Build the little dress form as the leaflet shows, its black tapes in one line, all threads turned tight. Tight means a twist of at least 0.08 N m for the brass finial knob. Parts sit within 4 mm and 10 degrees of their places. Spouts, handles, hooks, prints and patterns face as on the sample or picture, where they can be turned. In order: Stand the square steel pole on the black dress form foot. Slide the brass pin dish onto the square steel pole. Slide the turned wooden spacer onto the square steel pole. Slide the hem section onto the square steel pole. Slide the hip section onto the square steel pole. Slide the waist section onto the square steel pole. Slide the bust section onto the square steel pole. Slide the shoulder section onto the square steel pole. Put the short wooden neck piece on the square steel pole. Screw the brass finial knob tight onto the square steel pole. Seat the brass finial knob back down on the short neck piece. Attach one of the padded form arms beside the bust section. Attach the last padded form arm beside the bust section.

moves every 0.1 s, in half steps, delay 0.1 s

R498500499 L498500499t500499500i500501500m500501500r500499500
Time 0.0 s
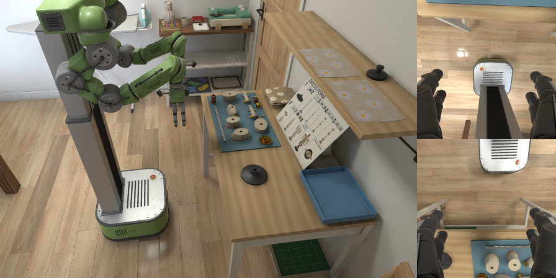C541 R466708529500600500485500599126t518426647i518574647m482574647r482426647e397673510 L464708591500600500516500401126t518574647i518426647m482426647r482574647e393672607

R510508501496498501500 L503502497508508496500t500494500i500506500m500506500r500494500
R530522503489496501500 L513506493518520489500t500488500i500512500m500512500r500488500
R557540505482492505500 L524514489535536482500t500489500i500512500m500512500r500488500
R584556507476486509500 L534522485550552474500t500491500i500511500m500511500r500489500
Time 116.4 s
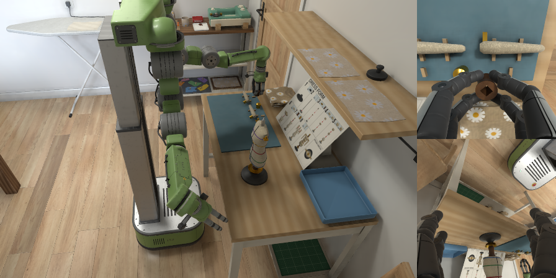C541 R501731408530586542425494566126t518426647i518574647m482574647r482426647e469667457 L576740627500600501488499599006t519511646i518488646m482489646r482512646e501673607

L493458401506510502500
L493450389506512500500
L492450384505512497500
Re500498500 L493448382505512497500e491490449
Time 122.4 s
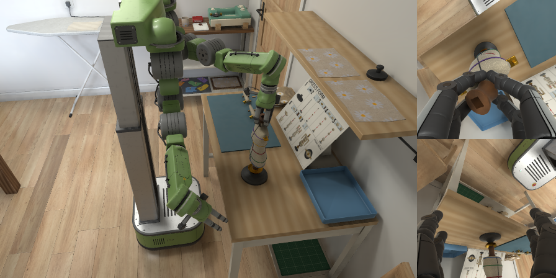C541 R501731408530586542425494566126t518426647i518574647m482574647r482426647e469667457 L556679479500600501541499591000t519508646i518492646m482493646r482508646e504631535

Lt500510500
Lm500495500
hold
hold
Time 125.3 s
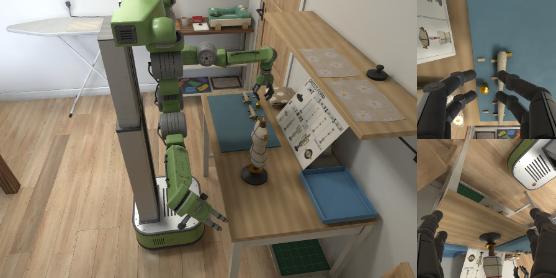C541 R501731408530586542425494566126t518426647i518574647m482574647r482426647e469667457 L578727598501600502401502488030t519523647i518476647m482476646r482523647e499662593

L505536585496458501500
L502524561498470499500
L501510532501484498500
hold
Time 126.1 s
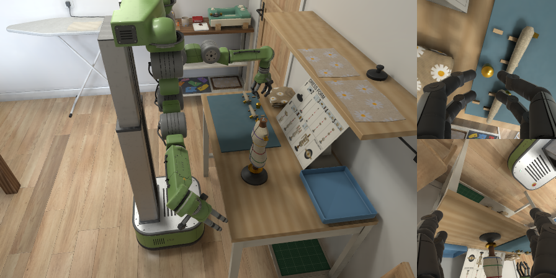C541 R501731408530586542425494566126t518426647i518574647m482574647r482426647e469667457 L579735614500600500408500460030t519523647i518476647m482476646r482523647e503663602

L494544500
L494562500
L497564501
L497556501
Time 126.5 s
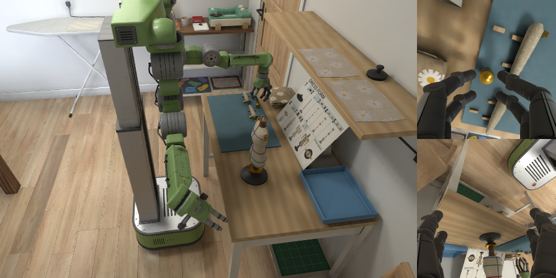C541 R501731408530586542425494566126t518426647i518574647m482574647r482426647e469666457 L578745614500600500408500460030t519523647i518476647m482476646r482523647e503667602

L497540501
L497518501
hold
hold
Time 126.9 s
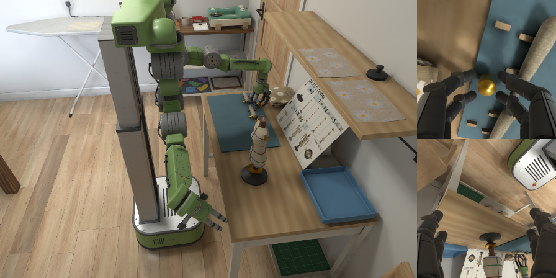C541 R501731408530586542425494566126t518426647i518574647m482574647r482426647e469666457 L578752614500600500408500460030t519523647i518476647m482476646r482523647e504671603

L497500501t500497500i500504500m500503500r500497500
Lt500495500i500506500m500505500r500495500
Lt500495500r500495500
Lt500495500i500506500m500505500r500495500
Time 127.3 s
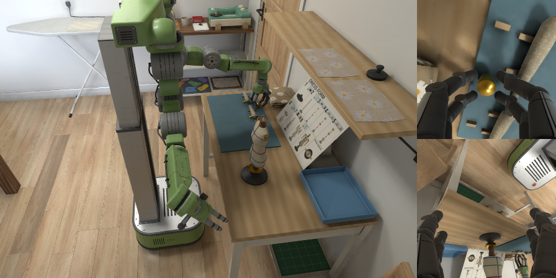C541 R501731408530586542425494566126t518426647i518574647m482574647r482426647e469666457 L578752614500600500408500460023t519520647i518480647m482479647r482520647e504671602

Lt500495500i500506500m500505500r500494500
Lt500495500i500506500m500505500r500494500
Lt500495500i500506500m500505500r500494500
Lt500495500i500506500m500505500r500494500
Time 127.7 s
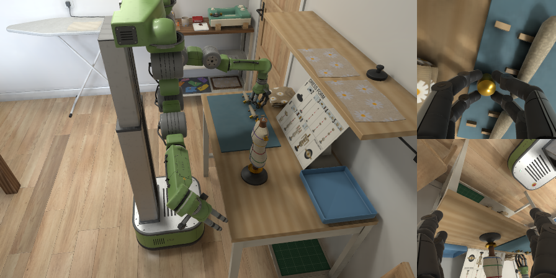C541 R501731408530586542425494566126t518426647i518574647m482574647r482426647e469666457 L578752614500600500408500460011t519514647i518486647m482485647r482514647e504671602

Lt500495500i500501499m500505500r500499499
Lt500497499i500506498m500504499r500495498
Lt500493496i500514494m500511495r500487494
Lt500489494i500521490m500517491r500480491
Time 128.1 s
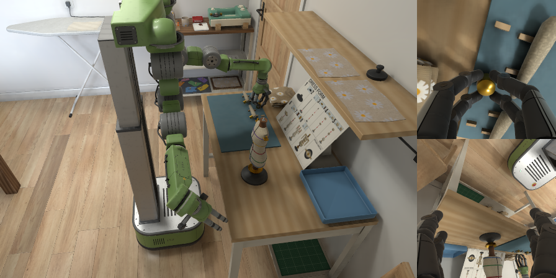C541 R501731408530586542425494566126t518426647i518574647m482574647r482426647e469666457 L578752614500600500408500460006t519511647i518488647m482487647r482512647e504671602

L497498501t500487494i500521490m500519491r500480491
Re500498500 L497488501r500480491e498504499
L497476501e498498499
L497462501i500519491m500515493e498492499
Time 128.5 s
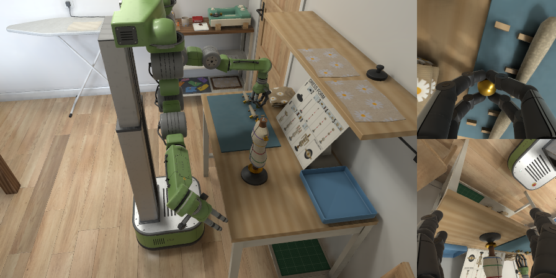C541 R501731408530586542425494566126t518426647i518574647m482574647r482426647e469666457 L578751614500600500408500460000t520505644i518492646m482492644r482510646e503671602

L497452501
L497450501
L497450501
L497468501
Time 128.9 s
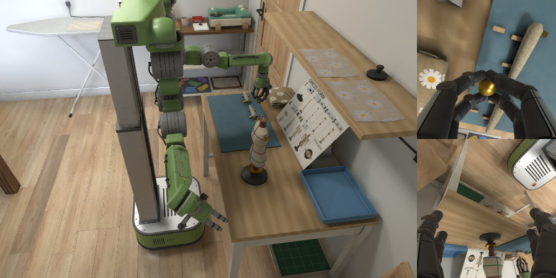C541 R501731408530586542425494566126t518426647i518574647m482574647r482426647e469666457 L578741614501600500408501460000t520505644i518493646m482493644r482510646e502669602

L497488501
hold
hold
hold
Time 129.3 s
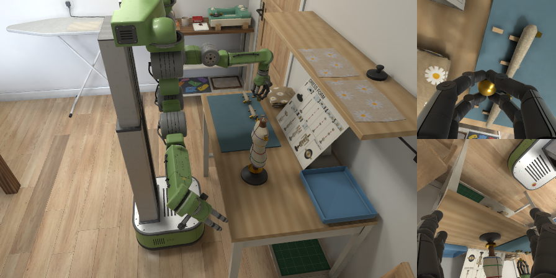C541 R501731408530586542425494566126t518426647i518574647m482574647r482426647e469666457 L578739614500600500408500460000t520505644i518493646m482493644r482510646e502667602

hold
L498498499
hold
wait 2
L498488479
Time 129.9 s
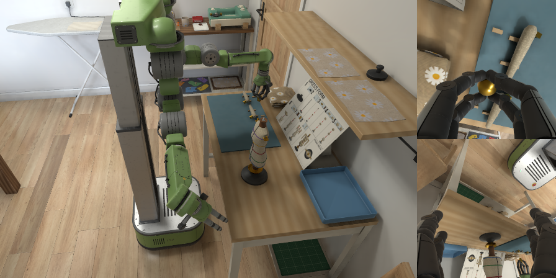C541 R501731408530586542425494566126t518426647i518574647m482574647r482426647e469666457 L578738614500600500408500460000t520505644i518493646m482493644r482510646e502667602

L496476453502500501500
L493462422504502501500
L491452403506502500500
L490444392507502498500
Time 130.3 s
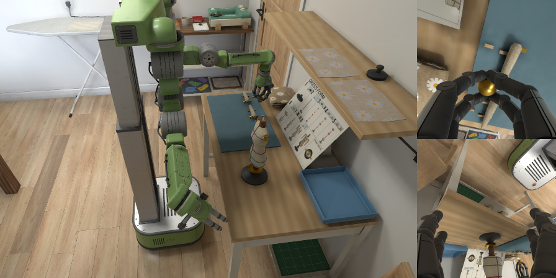C541 R501731408530586542425494566126t518426647i518574647m482574647r482426647e469666457 L577733602500600502408501461000t520505644i518493646m482493644r482510646e501665598

L489442388505502497500e486488450
L489440388503502497500e492490451
L489438390503500497500e496482453
L491434390501500496500e502472453
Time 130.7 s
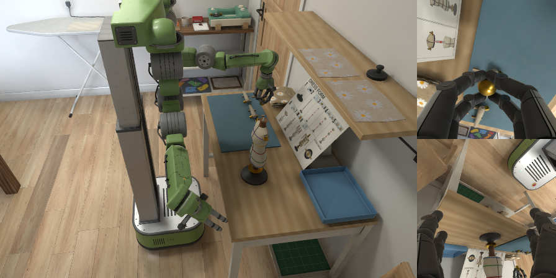C541 R501731408530586542425494566126t518426647i518574647m482574647r482426647e469666457 L575721579503600507408505462000t520505644i518493646m482493644r482510646e497663587

Re500506500 L491434390e509472451
L492434391500502500500e516466450
L492432391e519462447
L492430393e521460446
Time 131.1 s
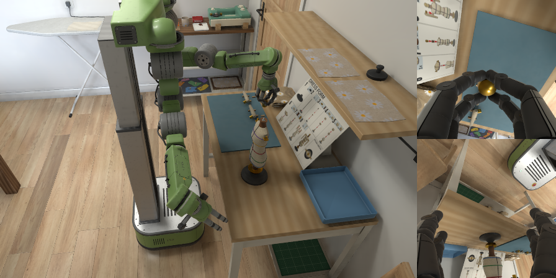C541 R501731408530586542425494566126t518426647i518574647m482574647r482426647e469667457 L574707555504600508407507463000t520505644i518493646m482493644r482510646e498657577

L489430394e521462446
L489428396496500501500e522454444
L489428396e519450445
L486428397496500501500e519450441
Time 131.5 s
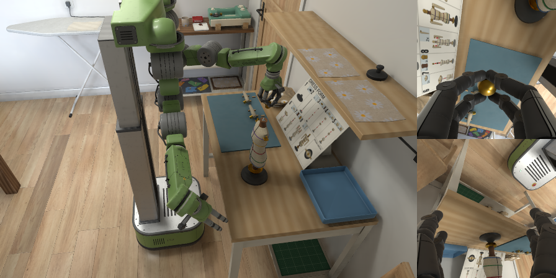C541 R501731408530586542425494566126t518426647i518574647m482574647r482426647e469666457 L572693532504600507407506463000t520505644i518493646m482493644r482510646e503648565

L482426396e517448438
L480424397496500501500e513442437
L475424400496500501500e511438438
Re501500496 L468428402496500501500e504436440
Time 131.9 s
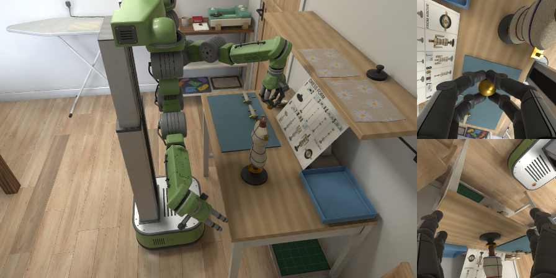C541 R501731408530586542425494566126t518426647i518574647m482574647r482426647e469666457 L569678510503600505407505463000t520505644i518493646m482493644r482510646e506637553

L462432400496498501500
L453440401495498503500
L451452409492498504500
L459482430493498502500e491484462
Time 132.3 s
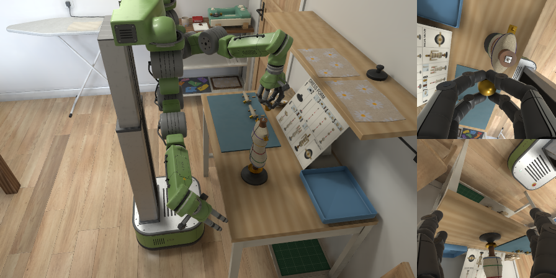C541 R501731408530586542425494566126t518426647i518574647m482574647r482426647e469666457 L561665488501600503408502462000t520505644i518493646m482493644r482510646e506622540

L470508457496498501500
L483514482497498501500
hold
hold
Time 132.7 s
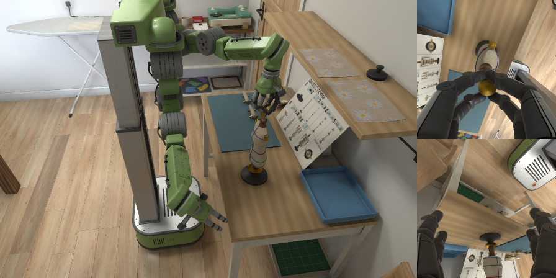C541 R501731408530586542425494566126t518426647i518574647m482574647r482426647e469666457 L556665480500600500408500460000t520505644i518493646m482493644r482510646e504620535

L497498503498500499500
hold
L499502504
L501506503
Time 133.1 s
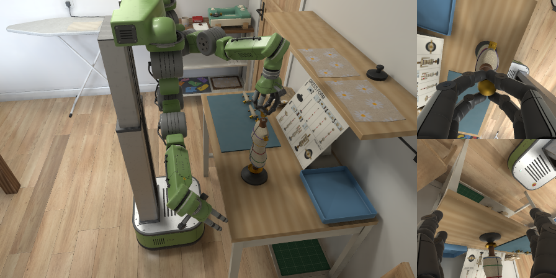C541 R501731408530586542425494566126t518426647i518574647m482574647r482426647e469666457 L556665480500600500408500460000t520505644i518493646m482493644r482510646e504620535

hold
hold
hold
hold
hold
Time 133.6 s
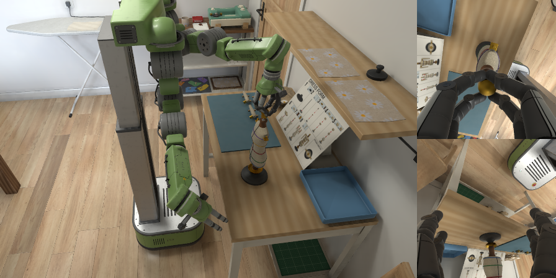C541 R501731408530586542425494566126t518426647i518574647m482574647r482426647e469666457 L557666480500600499408500460000t520505644i518493646m482493644r482510646e505620535

hold
L496498505
L494498506
hold
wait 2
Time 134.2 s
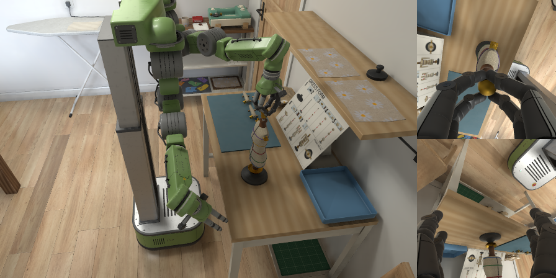C541 R501731408530586542425494566126t518426647i518574647m482574647r482426647e469666457 L557666480500600500408500460000t520505644i518493646m482493644r482510646e504621535

L497498501500498500500
L497500501
L497504501
L497508503
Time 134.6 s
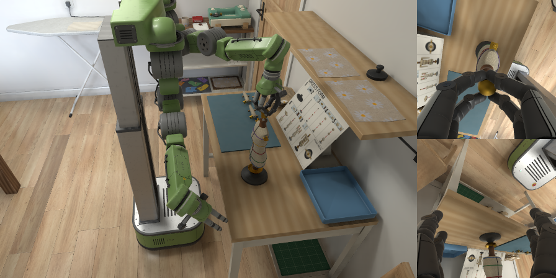C541 R501731408530586542425494566126t518426647i518574647m482574647r482426647e469666457 L557666480500600500409500459000t520505644i518493646m482493644r482510646e505620535

L495508503
L494508505
L494508505
L497508503
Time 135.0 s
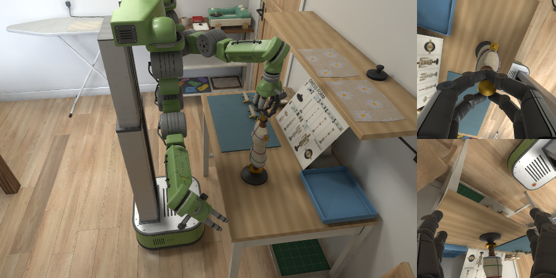C541 R501731408530586542425494566126t518426647i518574647m482574647r482426647e469666457 L557668480500600500409500459000t520505644i518493646m482493644r482510646e504622535

hold
hold
hold
L495498503501550498500
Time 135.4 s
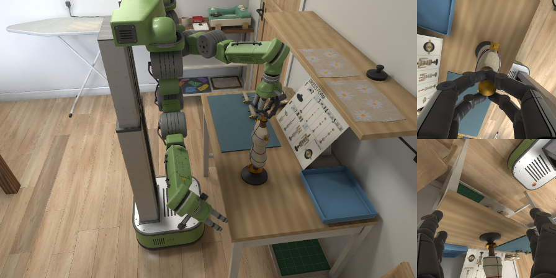C541 R501731408530586542425494566126t518426647i518574647m482574647r482426647e469666457 L557669479500600500409500459000t520505644i518493646m482493644r482510646e505623535

L495498503501600498500e502522492
L495498503500620500500
L495498503500622500500
L495498503500622500500
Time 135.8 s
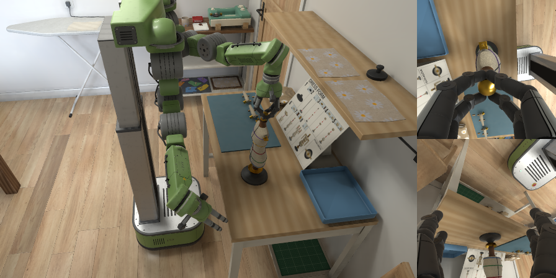C541 R501731408530586542425494566126t518426647i518574647m482574647r482426647e469667457 L557669479500600500401500514000t520505644i518493646m482493644r482510646e505626534

L495498503500622500500
L495498503500624500500
L493498502498624499500
L492498504500622500500
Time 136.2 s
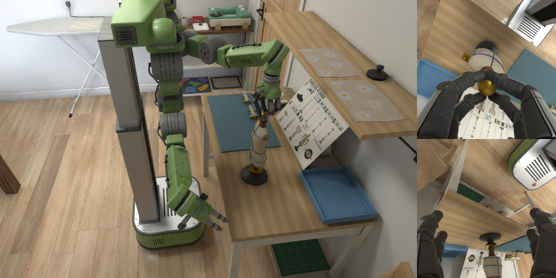C541 R501731408530586542425494566126t518426647i518574647m482574647r482426647e469667457 L557670479500600500449500586000t520505644i518493646m482493644r482510646e505629533

L494498505500622500500
L494498505500622500500
L494498505500622500500
L494498505500622500500
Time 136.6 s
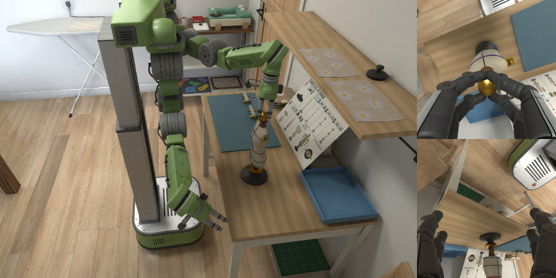C541 R501731408530586542425494566126t518426647i518574647m482574647r482426647e469667457 L556670479500600500535500594000t520505644i518493646m482493644r482510646e506632533

L494498505500624500500
L494498506500624500500
L496498507500622500500
L496498507500622500500
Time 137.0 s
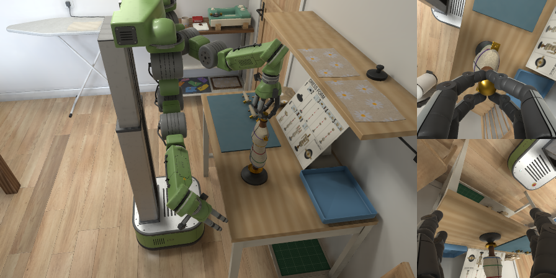C541 R501731408530586542425494566126t518426647i518574647m482574647r482426647e469667457 L556670479500600500595500532000t520505644i518493646m482493644r482510646e506633532

L496498505500622500500
L496498505500624500500
L496498505500624500500
L496498505500624500500
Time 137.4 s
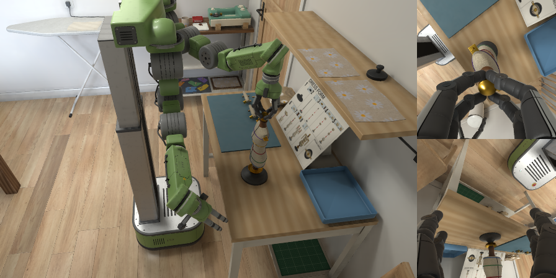C541 R501731408530586542425494566126t518426647i518574647m482574647r482426647e469667457 L557670480500600500584500446000t520505644i518493646m482493644r482510646e506634532

L496498505500614500500
L496498505499574497500
hold
L494498505500504500500
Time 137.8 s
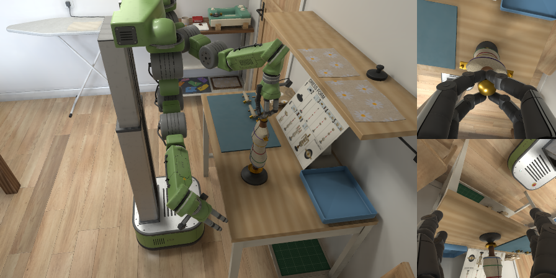C541 R501731408530586542425494566126t518426647i518574647m482574647r482426647e469667457 L557670480500600500525500403000t520505644i518493646m482493644r482510646e506634532

hold
L494498505500500500500
hold
hold
